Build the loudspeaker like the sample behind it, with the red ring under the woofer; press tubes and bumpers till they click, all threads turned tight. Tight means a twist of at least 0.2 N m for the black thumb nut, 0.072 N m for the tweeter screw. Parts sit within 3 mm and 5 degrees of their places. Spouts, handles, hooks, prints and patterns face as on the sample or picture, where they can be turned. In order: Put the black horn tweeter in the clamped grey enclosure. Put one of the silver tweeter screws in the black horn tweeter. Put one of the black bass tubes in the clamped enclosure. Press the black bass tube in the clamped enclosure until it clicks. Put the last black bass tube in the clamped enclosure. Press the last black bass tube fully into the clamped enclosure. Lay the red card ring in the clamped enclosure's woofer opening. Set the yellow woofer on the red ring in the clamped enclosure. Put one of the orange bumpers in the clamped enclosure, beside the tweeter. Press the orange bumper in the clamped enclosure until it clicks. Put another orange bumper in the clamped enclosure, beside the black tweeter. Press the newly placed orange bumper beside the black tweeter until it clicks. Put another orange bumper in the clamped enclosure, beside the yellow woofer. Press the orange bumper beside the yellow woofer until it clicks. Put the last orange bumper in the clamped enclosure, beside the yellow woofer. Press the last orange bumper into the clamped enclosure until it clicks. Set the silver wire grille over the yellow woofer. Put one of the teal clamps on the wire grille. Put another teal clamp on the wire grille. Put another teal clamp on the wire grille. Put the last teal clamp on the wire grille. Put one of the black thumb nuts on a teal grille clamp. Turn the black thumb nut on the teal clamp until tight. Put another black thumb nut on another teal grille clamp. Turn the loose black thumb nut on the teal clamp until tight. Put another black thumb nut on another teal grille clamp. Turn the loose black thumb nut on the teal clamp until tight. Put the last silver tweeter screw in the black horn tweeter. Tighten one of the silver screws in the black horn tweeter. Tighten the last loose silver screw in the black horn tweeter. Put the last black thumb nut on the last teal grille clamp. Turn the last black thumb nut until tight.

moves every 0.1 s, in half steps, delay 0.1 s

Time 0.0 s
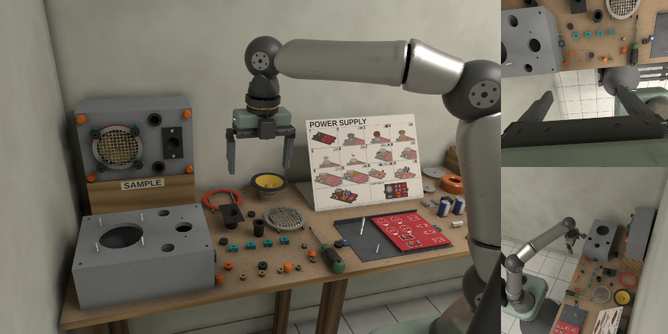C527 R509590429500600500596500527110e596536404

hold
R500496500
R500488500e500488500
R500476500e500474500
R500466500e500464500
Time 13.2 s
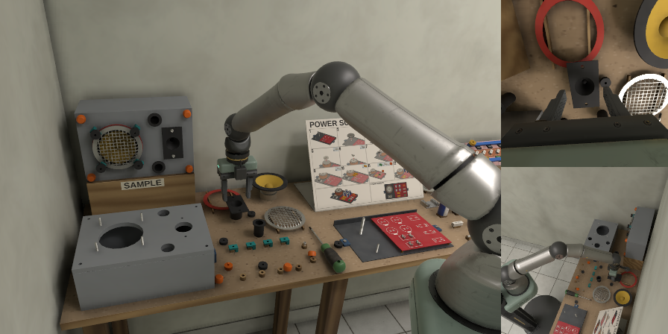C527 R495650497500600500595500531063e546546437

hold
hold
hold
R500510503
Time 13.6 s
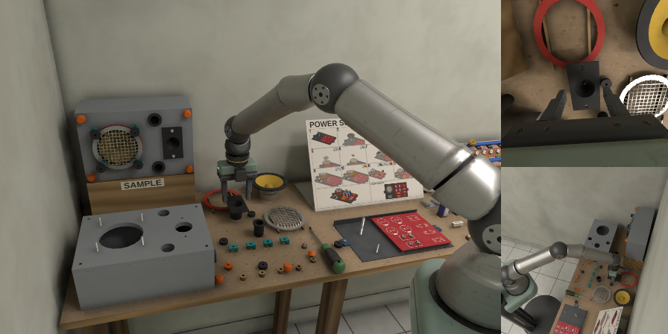C527 R495651497500600500595500531063e546546437

R500520503
R500522503
R499514501
R500508500
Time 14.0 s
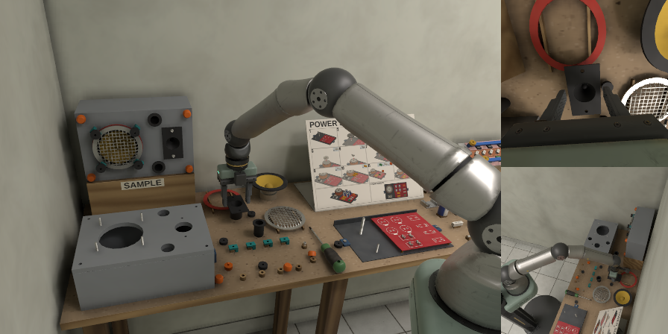C527 R495655497500600500595500531063e545549438

hold
R500500500
R500500500500500500460
R500500500500500500460
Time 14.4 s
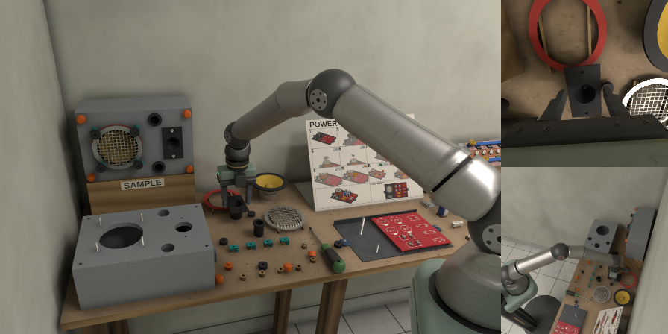C527 R495656497500600500595500531055e545549438

R500500500499500499460
R500500500499500499490
R500500500500500500490
R500500500501500501490
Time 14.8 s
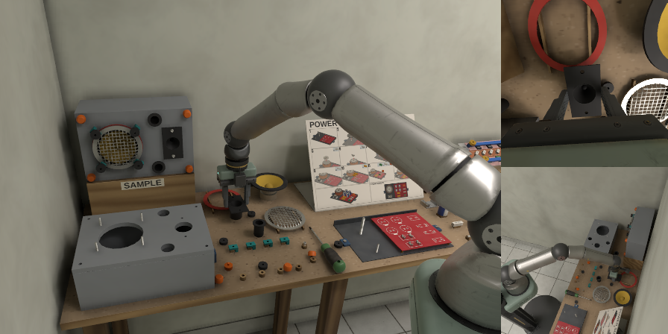C527 R495655497500600500595500531055e545550438

hold
hold
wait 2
R500486500
R499468499
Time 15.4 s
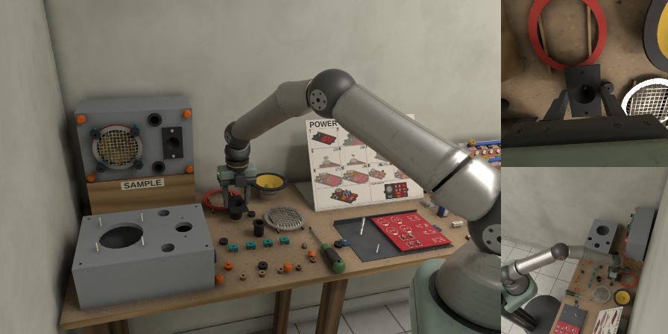C527 R495656497500600500595500531055e545549438

R495444491
R489424480
R483416464499500499500e509446472
R473418451
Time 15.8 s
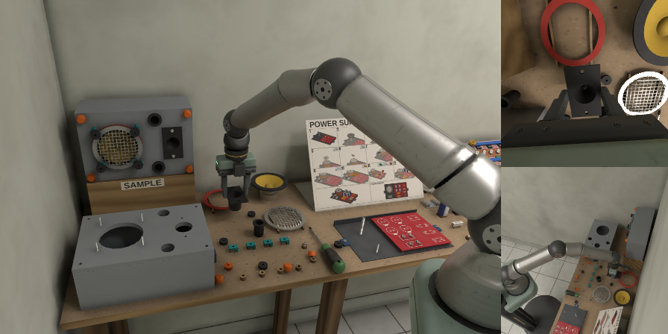C527 R494642494500600500595500531055e547538433

R470428441500502500500
R464436432
R462444426
R459452424499502499500
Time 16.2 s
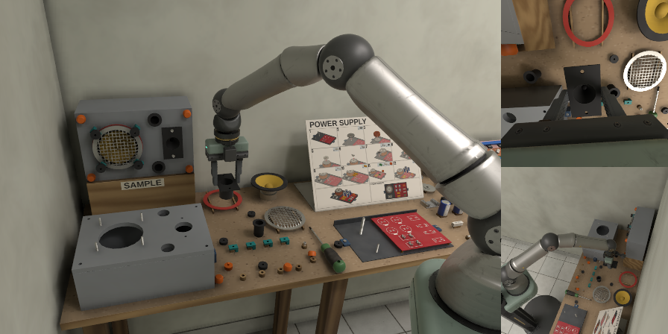C527 R487627482500600500595500530055e547530425

R458458419
R455466416500502500500
R455476414
R455482414
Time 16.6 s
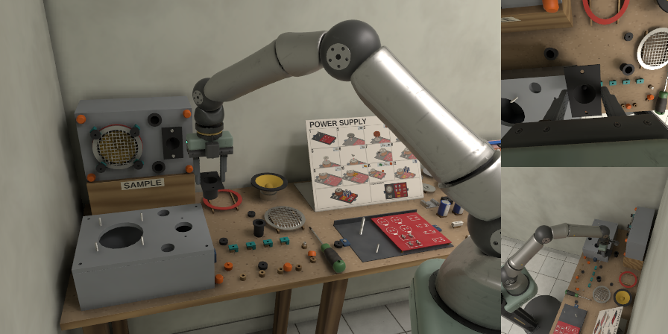C527 R476617461500600500596500529055e544523412

R456496418
R459510424499502501500
R468526442
R481534465500502500500
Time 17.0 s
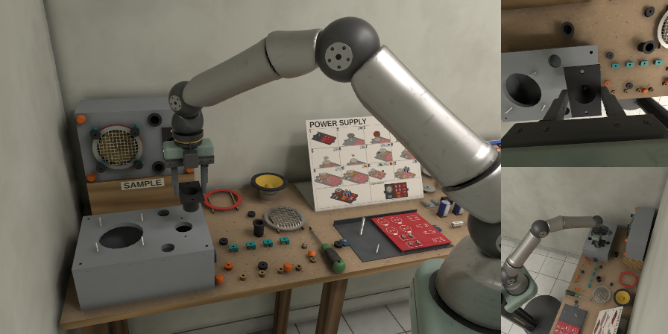C527 R468617445500600500596500528055e541523405

R491532484
R497520494
R501510499
hold
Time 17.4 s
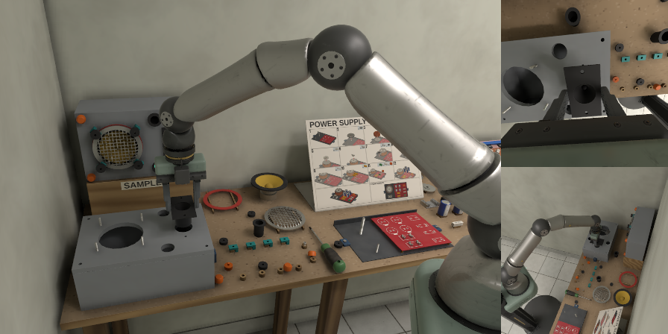C527 R465624440500600500596500527055e538526403

hold
hold
R500502497
R500506494500498500500
R499510496
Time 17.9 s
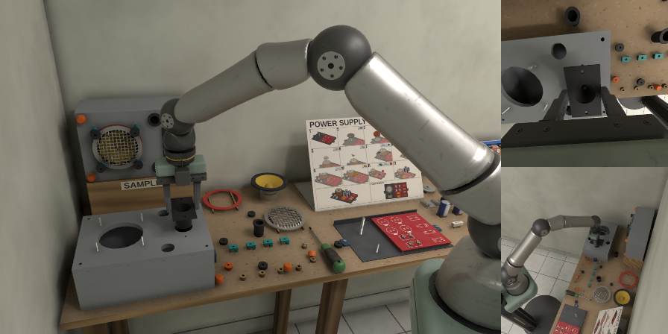C527 R465624440500600500596500527055e538526403

R500512500
R500522500
R500534500
R500540500
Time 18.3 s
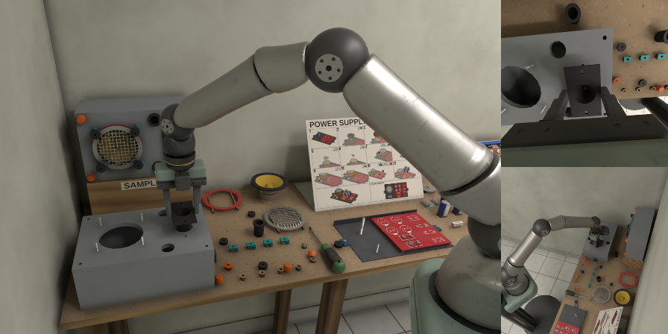C527 R465629440500600500596500528055e536528404

R500538500
R500528500
R500516500
R500508500
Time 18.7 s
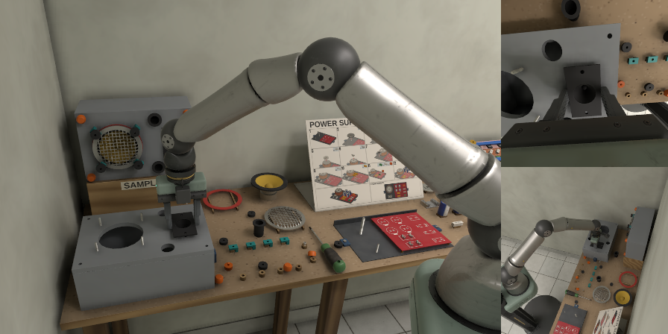C527 R465636440500600500596500528055e534531405

hold
R500500500
hold
R500500500500500500510
R500500500500500500508
